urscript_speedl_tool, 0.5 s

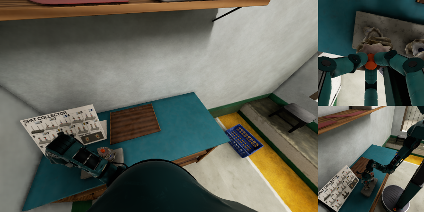R -441 608 152, -9 99 6, 100 9 -3, 12, tips 0 -14 151, 12 7 151, -12 7 151. Base. Camera 828, 0 77 64, 100 0 0

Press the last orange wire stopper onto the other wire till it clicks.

speedl(in_tool([-0.001, 0.001, 0.011, 0.00, 0.00, 0.00]), a=5)
rq_move(254)
set_thumb([0.000, 0.000, 0.000])
set_index([0.000, 0.000, 0.000])
set_middle([0.000, 0.000, 0.000])
set_base([0.000, 0.000, 0.000])
